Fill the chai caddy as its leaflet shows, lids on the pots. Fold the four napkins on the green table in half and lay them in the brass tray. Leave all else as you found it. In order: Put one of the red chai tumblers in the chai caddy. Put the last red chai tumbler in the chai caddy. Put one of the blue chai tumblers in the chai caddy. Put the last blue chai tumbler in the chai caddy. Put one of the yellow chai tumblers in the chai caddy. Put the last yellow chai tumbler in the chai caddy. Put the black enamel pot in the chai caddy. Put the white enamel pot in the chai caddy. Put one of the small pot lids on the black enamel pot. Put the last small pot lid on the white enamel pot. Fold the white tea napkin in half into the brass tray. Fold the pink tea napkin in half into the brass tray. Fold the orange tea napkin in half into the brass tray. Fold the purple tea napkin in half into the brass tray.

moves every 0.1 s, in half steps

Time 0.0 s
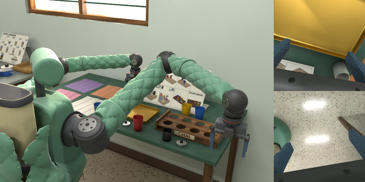C523 R588661484500600500589500455110e535603596 L496679673500600500411500545110e372640690

R496496498 L496496498
R498496499 E509501
L498498499 E532502
L498498499 E565505
E598507
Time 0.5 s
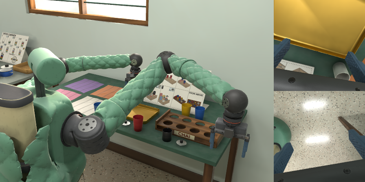C523 R588661484500600500589500455110e535603596 L496680673500600500411500545110e372641690

E625510
E639511
E641511
E627510
E602508
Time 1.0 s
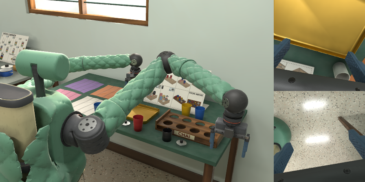C523 R588661484500600500589500455110e535603596 L496679673500600500411500545110e372640690

E567505
hold
hold
hold
hold
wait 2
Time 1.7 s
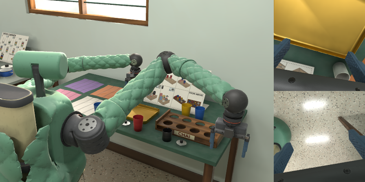C523 R588661484500600500589500455110e535603596 L496680673500600500411500545110e372640690

hold
R496494499 L498494498
R496486499e497500508 L498486498e508496499
R498476498e497490508 L498476500e508486499
R498466498e497480508 L496466500e508476499
R498458498e497474510 L496460499e508472499
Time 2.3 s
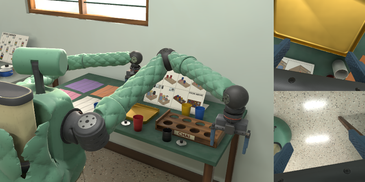C523 R588656484500600500589500455110e535599596 L496674673500600500411500545110e372636690

R498448500e495466511 L498450498e510464499
R498442500e495464509 L498444498e510460499
R496446499e495466509 L498446498e510460499
R496452499e497468508 L498452498e510464499
R498458498e497470510 L498456500e508466499
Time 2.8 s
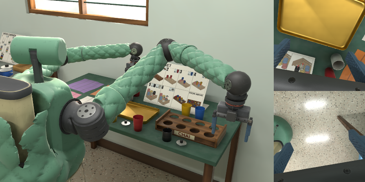C523 R588643484500600500589500455110e535587596 L496661672500600500411500545110e372624690

R498456498e497470508 L498456500e508466499
R498458498e497472510 L496458499e508468499
R496454499e497468510 L496454499e508466499
R496454499e495468511 L496452499e508462499
R498454498e495468511 L498454498e510464499
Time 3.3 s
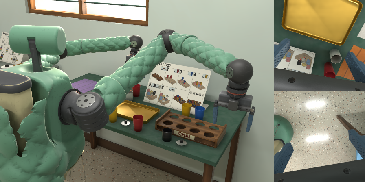C523 R588632484500600500589500455110e535576596 L496650673500600500411500545110e372613690

R498454500e495470511 L498454498e510466499
R498454500e497470510 L498456500e510466499
R496452499e497468510 L498454500e510464499
R496452499e497466510 L496454499e510464499
R496452499e495466511 L496452499e510462499
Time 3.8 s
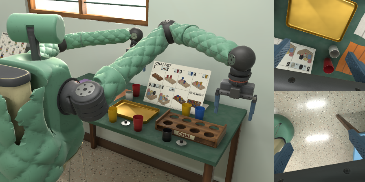C523 R588620484500600500589500455110e535564596 L496638673500600500411500545110e372602690

R498450498e495466511 L498452498e510460499
R498452498e497468510 L498452498e510462499
R498452498e497468510 L498452498e510464499
R496452499e495468511 L496452499e510462499
R496456499e495470511 L496456499e510466499
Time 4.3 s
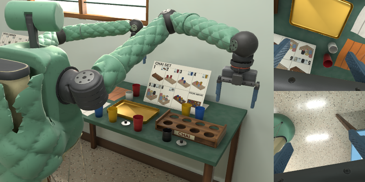C523 R588608484500600500589500455110e535552596 L496626673500600500411500545110e372589690

R496456499e495472511 L496456499e510468499
R498456498e497472510 L498458498e510468499
R498462498e497474510 L498462498e510468499
R498472498e497478512 L498470498e510474499
R496480499e497492512 L496480499e510488499
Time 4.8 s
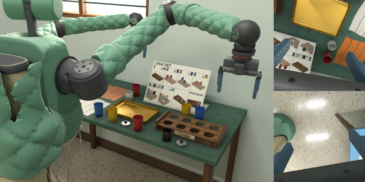C523 R588599484500600500589500455110e535542596 L496617673500600500411500545110e372579690

hold
hold
L498496500
hold
hold
E497501
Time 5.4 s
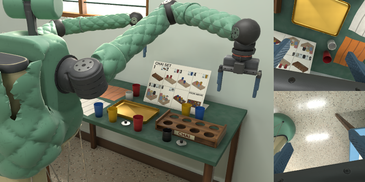C523 R588599484500600500589500455110e535541596 L496617673500600500411500545110e372578690

E481504
E452510
E419517
E392523
E382525
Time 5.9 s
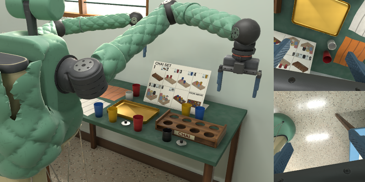C523 R588599484500600500589500455110e535541596 L496617673500600500411500545110e372578690

R497496499 E391523
E417518
hold
hold
hold
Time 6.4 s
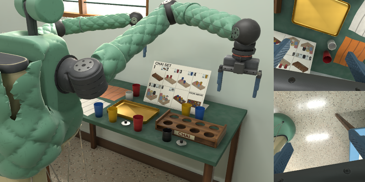C523 R588599484500600500589500455110e535541596 L496617673500600500411500545110e372578690

hold
hold
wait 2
Re490498507
Re479470502
Re472450495
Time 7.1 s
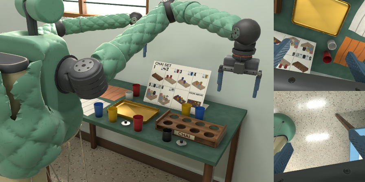C523 R588599484500600500589500455110e534537595 L497617673500600500411500545110e372578690

Re467442491
Re467444489
Re468446487
Re468446484
Re470446480
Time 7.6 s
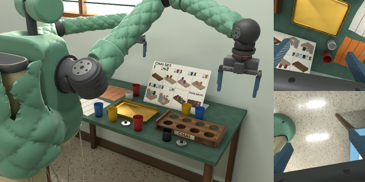C523 R588599484500600500589500455110e526518589 L496617673500600500411500545110e372578690

Re471448478
Re471450476
Re472452474
Re473456473
Re473454470
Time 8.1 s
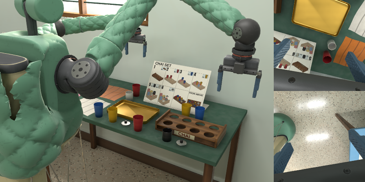C523 R588599484500600500589500455110e518502579 L496617673500600500411500545110e372578690

Re475458468
Re476460467
Re477462465
Re479466467 L496496499
R493502510 L483498503500506500500
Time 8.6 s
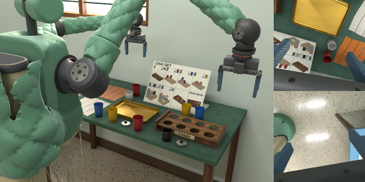C523 R588599484500600500589500455110e511489567 L496617673500600500411500545110e372578690

R491510522500498500500 L468502508500512500500
R485520540500496500500e489512533 L445506518500522500500
R479528552500496500500e483512536 L430508522500528500500
R478534559501494499500 L420508524500532500500
R478536559501494499500 L416508523500534500500
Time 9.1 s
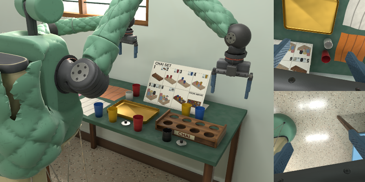C523 R584606496500600500591500458110e506489572 L482619677500600500422500563110e358581693

R478536559500494500500 L416508523500534500500e428514507
R480538563500494500500e481524550 L416508526500534500500
R481538564500494500500e479522546 L416510526500534500500
R480538563e478520545 L416510526500534500500
R478538562500496500500e478526545 L415512525500534500500
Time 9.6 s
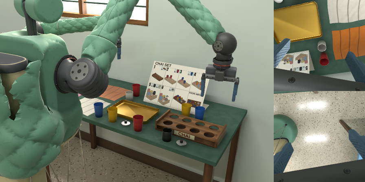C523 R579617512500600500593500462110e500493581 L460623684500600500446500584110e335584694

R480536563501494499500e476524546 L413508526500536500500
R477536563501494499500e476526546 L413508526499536501500
R478538562500494500500e475526545 L416508526499534501500
R480538563500494500500 L417510524500534500500
R480540563501494501500 L416510526500534500500
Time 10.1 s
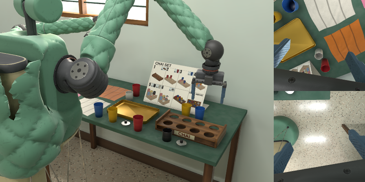C523 R574628530500600499595500467110e493498591 L438626691500600500476500597110e312588691

R481536562503494500500 L417508524500534500500
R483538563501494499500 L417508524501534501500
R481538562500494500500 L419510523501534501500
R481540562500494500500e477530539 L417510524500534500500e431510474
R482538560501494499500 L417510524500534500500e432508473
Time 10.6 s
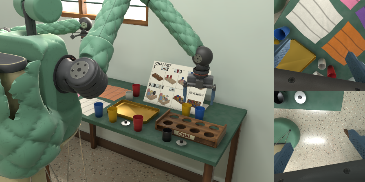C523 R569638547500600499596500473110e487503599 L415629699501600500508500600110e291591684

R482538560503494500500 L419508523501534501500e438508473
R482540560501494501500 L420510521501536501500e439510471
R484540561 L422508523500536500500
R485536560500496500500 L423508524500532500500
R485534554500494500500 L429508521500530500500
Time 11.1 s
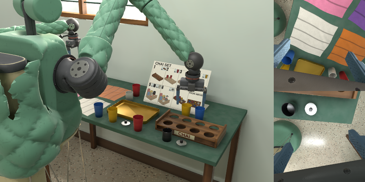C523 R564649564500600499597500477110e481510607 L394632706501600500539500592110e272593675

R489526541 L445504515500524500500
R493518526503498500500 L464500510501516501500
R498510511 L482498502501508501500
L497496497
hold
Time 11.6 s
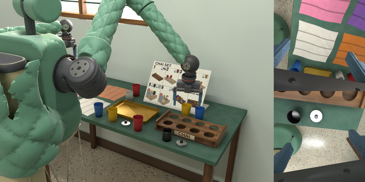C523 R562653571500600500598500479110e479513610 L385634708501600500551500586110e265594670

hold
hold
hold
R501498496 L501496496
R503496494 L503494494
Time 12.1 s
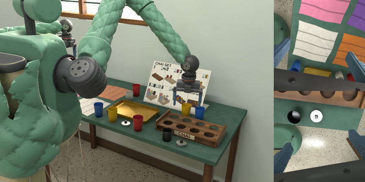C523 R561653571501600500598500479110e478513610 L384634709500600500551500586110e265594670

hold
R501498496
L500496497
hold
R493502502500498500480
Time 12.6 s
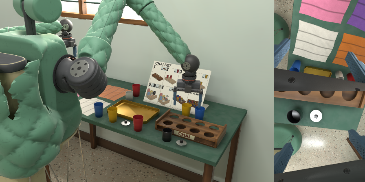C523 R562653571501600500598500479110e478512610 L384633708500600500551500586110e265593670

R482506508500496500500e481510512
R465514520500492500500e467510515
R449520532500488500500e454514520
R436524539500486500500e443516523
R431526542500486500500e452498507
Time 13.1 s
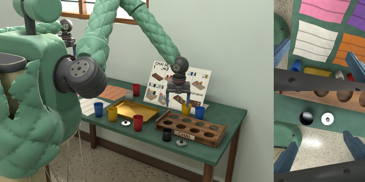C523 R549658579501600500599499489090e469513612 L384633708500600500551500586110e265593670

R428528542500486500500e470480488
R432526541501486501500e488470478
R452520529501488501500e488486492
R478508512e487504505
Re490512510
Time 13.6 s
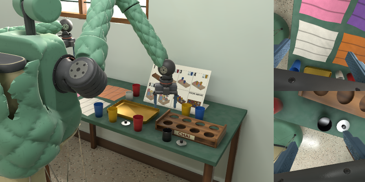C523 R536663587501600500600499498090e465507608 L385633708500600500551500586110e265593670

hold
hold
R503496497 L501492496e506494505
R501484496e495498509 L501482496e507484504
R501470496e495482509 L501468496e509474505
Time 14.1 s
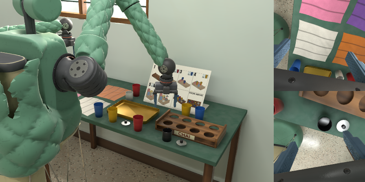C523 R536661587501600500600499498090e465505608 L385631708500600500551500586110e265591670

R500458497e490472510 L501456496e509466505
R500448497e485468510 L500444497e509460505
R500448497e486468509 L500446497e509460505
R501454496e493470510 L500454497e509462505
R501456496e495470512 L501454496e509462505
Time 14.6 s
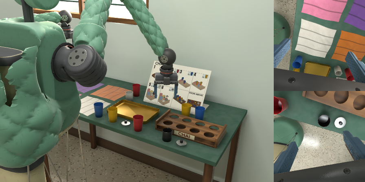C523 R536648587501600500600499498090e463494607 L384619708500600500551500586110e265580670

R503458497e496470513 L503454497e509460505
R501456499e495468512 L503454497e509458505
R500456497e493468510 L500454497e509460505
R501454496e492468509 L500452497e509460505
R501456496e493470510 L501454496e509462505
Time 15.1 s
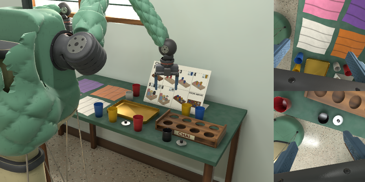C523 R536637587501600500600499498090e463482607 L385607708500600500551500586110e265568670

R501466496e501476514 L501464496e509466505
R501482496e505486515 L501478496e509476505
Re502502513
hold
hold
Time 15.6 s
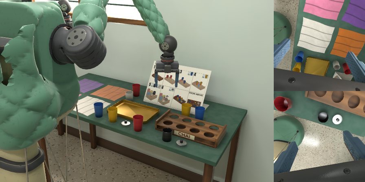C523 R536634587500600500600500498090e465477608 L385604708500600500551500586110e265563670

hold
hold
R517498494
R537498493
R562498489e541522511
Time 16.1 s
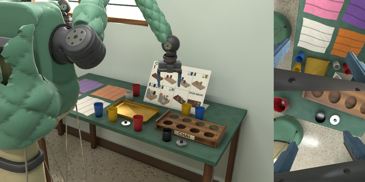C523 R541633587501600500600499498090e468477608 L384603708501600500551500586110e265563670

R582498486e557524509
R594500484e565530509
R596500485500500500500e561534508
R597498484e561536508
R594496484e560536506
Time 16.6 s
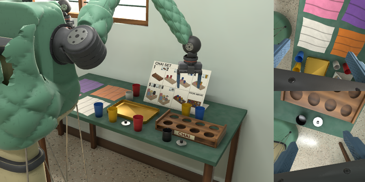C523 R566633584500600500600500498090e486482607 L385603708500600500551500586110e265563670

R594496484e561538505
R598498485e562540503
R601498485e564542502
R598498485e562544500
R596500485e561544499
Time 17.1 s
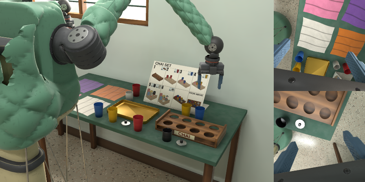C523 R592633580500600500600500498090e504489605 L385603708500600500551500586110e264563670

R598498482e564548496
R597498484e562548495 L500496497
R600498483e563550493
R598498485e563552490
R596498485e562554489
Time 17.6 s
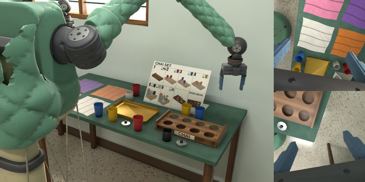C523 R619633577500600500600500498090e521499601 L385603708500600500551500586110e264563670

R593498485e562554486
R584498485e556552487
R566498488e545546490
R544498491e531534493
R522496493
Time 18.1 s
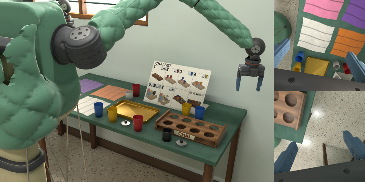C523 R637633575500600500600500498090e533507596 L385603708500600500551500586110e264563670

hold
R499498499500500500500
hold
hold
hold
R504498493499498499500
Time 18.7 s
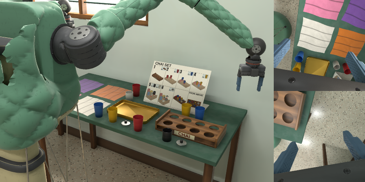C523 R637633575500600500600500498090e534507595 L385603708500600500551500586110e264563670

R512498481494498495500
R523498464487496491500e505528513
R536496446481492485500e510532510
R548492430475488483500e509540514
R559486418468484479500e506548520
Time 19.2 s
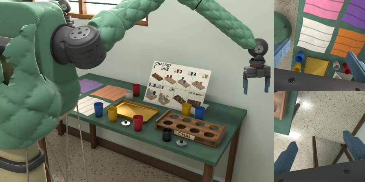C523 R644633564510599486599490505090e535511596 L385603708500600500551500586110e264563670

R571476408462480473500e507554522
R580464402456474471500e507556522
R588446396451470468500e505562524
R594432402446466467500e505570527
R600416413441460467500e505576527
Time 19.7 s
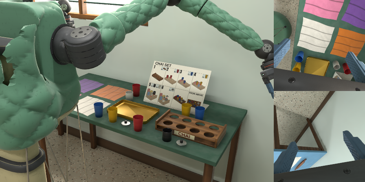C523 R667622539542579456589473537090e537521600 L385603708500600500551500586110e264563670

R599402431439456468500e505580527
R599394450437452471500e502584527
R594386472434448471500e502588527
R586388498433446476500
R576394524434444480500
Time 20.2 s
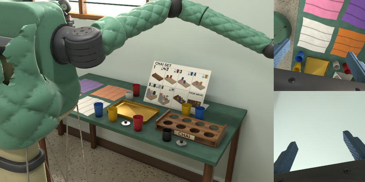C523 R692595529579536450556490582090e539536603 L385603708500600500551500586110e264563670

R564406546436444484500e498586520
R555418562437442488500e498586517
R543438575439442492500e502588513
R530458580443448497500e498580511
R520472581446450499500e497576509
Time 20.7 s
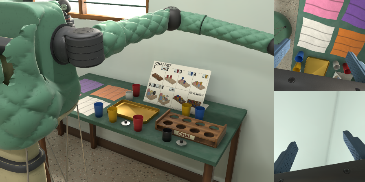C523 R706577546598509485511538592090e539551606 L385603708500600500551500586110e264563670

R510484580451454503500e500574506
R503496571456458506500e499564504
R497506565462462506500
R493512551469470507500
R493510540476476505500e501534499
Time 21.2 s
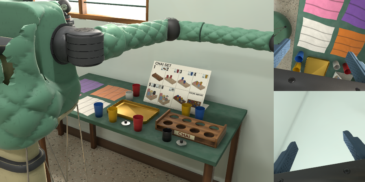C523 R706577565598515516478569569090e538563607 L385603708500600500551500586110e264563670

R493510529480480504500e503536497
R494510519486486503500e503528497
R497502509
R499498501499498501500
hold
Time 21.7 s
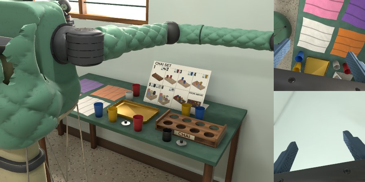C523 R705579570595519524470575559090e538567607 L385603708500600500551500586110e264562670

hold
hold
hold
R500496494499500499500
R500492492
R502486486497498497500
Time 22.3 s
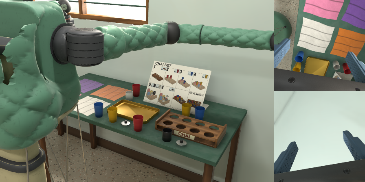C523 R706578570595519525470576558090e539568607 L385603708500600500551500586110e264562670

R504478481494498495500e508524491
R505474477491498495500e511532488
R505470477490498493500e512532487
R506462476490496490500e516532482
R505456474488494489500e515538481
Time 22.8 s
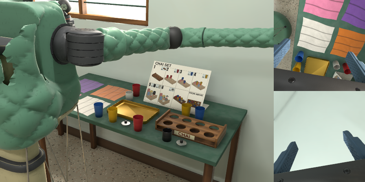C523 R707570564596515526474582550090e542573604 L385603708500600500551500586110e264563670

R503450473484494488500e518540478
R502444474481494488500e517546475
R501440482478492488500e523546469
R498438485477490487500e521548468
R494434492474488484500e523552464
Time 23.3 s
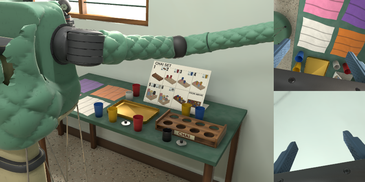C523 R708555560595510530480593531090e547583597 L385603708500600500551500586110e264563670

R490436502471488484500e521556462
R488434513468486484500e521558457
R483438525468484484500e521560454
R476442538464482483500e521560451
R472452551461480486500e521558448
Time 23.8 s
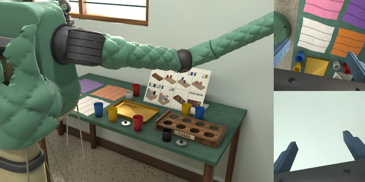C523 R703539567591508540492600498090e553598585 L385603708500600500551500586110e264563670

R467460565457478487500e520558443
R461476578454476488500e518560440
R454492591451474488500e517558437
R450510601450472489500e516558433
R446532608447470492500e516554430
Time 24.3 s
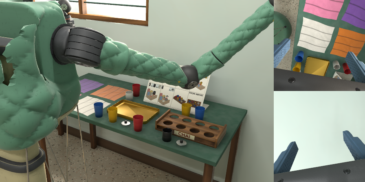C523 R692537590582520553507589455090e559613568 L385603708500600500551500586110e264563670

R441558611445470495500e514550429
R435584614442468498500e511550426
R429608609442468501500e510546425
R423634603439466504500e510542422
R415658595438464508500e508536420
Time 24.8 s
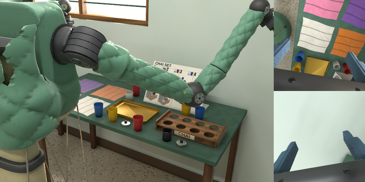C523 R674566620566551555526553419090e562627547 L385603708500600500551500586110e264563670

R405672579440464512500e508530423
R394686565440466518500e510522422
R386686544444468522500e511512429
R382672524447472525500e512502437
R384654507446476520500e514492450
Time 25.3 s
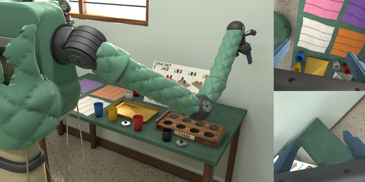C523 R645614633542585533545513411090e565633524 L385603708500600500551500586110e264563670

R395626493445478512500e514484464
R407602485446478505500e515478475
R421580479448478498500e515476487
R428562477450478492500e515474495
R429548483454476490500e514474499
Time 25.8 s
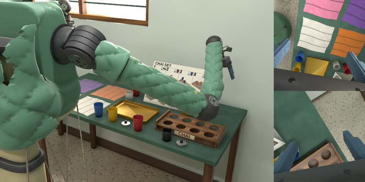C523 R623639629541591497560471426090e569628514 L385603708500600500551500586110e264563670

R420536492461472492500e514474502
R396532507472466495500e513474507
R368526522483462501500e510478507
R341522533492456509500e510478510
R324520531498454514500e509480511
